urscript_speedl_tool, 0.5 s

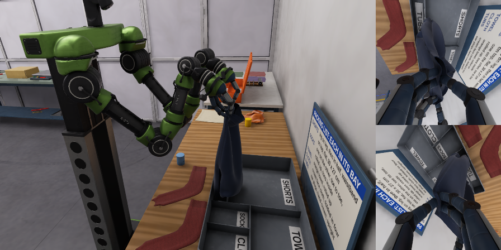R 140 371 897, 43 90 -3, -66 34 67, 0, tips 0 -8 146, 12 10 147, -12 6 146. L 168 371 1010, 16 89 -42, 94 -26 -21, 0, tips 0 11 144, 12 -7 145, -12 -4 146. Base. Camera 849, -2 42 91, 100 5 0

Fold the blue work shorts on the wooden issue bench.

speedl(in_tool([-0.001, -0.002, 0.005, -0.01, 0.00, 0.00]), a=5) # right
rq_move(255) # right
set_thumb([0.000, 0.000, 0.000]) # right
set_index([0.000, 0.000, 0.000]) # right
set_middle([0.000, 0.000, 0.000]) # right
speedl(in_tool([0.002, 0.002, 0.004, 0.00, 0.01, 0.00]), a=5) # left
rq_move(255) # left
set_thumb([0.000, 0.000, 0.000]) # left
set_index([0.000, 0.000, 0.000]) # left
set_middle([0.000, 0.000, 0.000]) # left
set_base([0.000, 0.000, 0.000])
